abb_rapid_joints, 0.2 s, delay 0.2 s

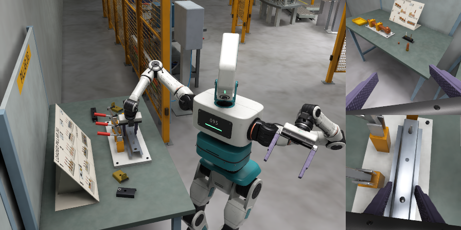R joints 21 114 -38 123 -93 84 144, 237 -545 70, -21 -33 -92, -85 52 1, 56. L joints 99 133 -37 140 -61 80 34, 264 416 350, 80 5 -60, 20 -96 19, 128. Torso joints 343. Base. Camera 1287 773 1130, -64 -59 -49, -68 73 1
T_ROB_R: MoveAbsJ [21.1,113.7,-38.4,123.3,-92.9,83.9,144.1], vmax, fine, tool0;
T_ROB_R: g_MoveTo 56.4;
T_ROB_L: MoveAbsJ [98.8,133.2,-36.7,139.8,-61.3,79.6,33.5], vmax, fine, tool0;
T_ROB_L: g_MoveTo 128.0;
Set_torso [343.1];
Set_base [0.0,0.0,0.0];

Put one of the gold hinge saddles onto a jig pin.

T_ROB_R: MoveAbsJ [26.1,121.0,-39.5,125.6,-89.1,84.2,136.6], vmax, fine, tool0;
T_ROB_L: MoveAbsJ [98.9,133.3,-36.7,139.8,-61.3,79.6,33.4], vmax, fine, tool0;
Set_base [-0.1,0.0,0.0];
